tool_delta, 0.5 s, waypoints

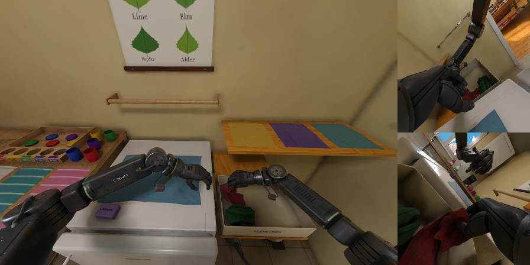R 156 564 375, -48 86 19, -87 -49 0, 0, tips 19 39 101, 19 55 107, 3 47 105, -11 42 102, -24 43 92. L 10 452 294, 31 95 -1, -95 31 0, 34, tips 12 -16 104, 18 -63 105, 3 -63 106, -11 -63 102, -23 -65 92. Base. Head 0 34. Camera 663, 0 57 82, 100 0 0

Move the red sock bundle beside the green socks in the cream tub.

R510486508464505510500t499529480i497471487m501488494r500499500l500500500 L500500500500500500499t500500500i500500500m500501500r500501500l500500500 B500500500
